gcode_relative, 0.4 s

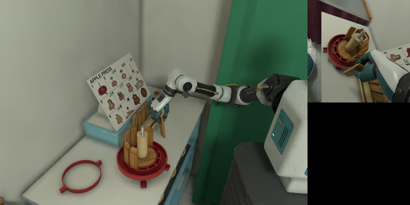R 430 -375 1042, -11 -6 -99, 86 50 -13, 7, tips 15 36 124, 23 58 125, 6 58 125, -10 41 57, -19 37 56. Base. Camera 432 523 1727, 4 -84 -55, -100 -7 3

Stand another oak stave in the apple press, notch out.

G91 G1 X10.2 Y45.4 Z-7.5 A2.5 B-5.0 C6.5 S0.0
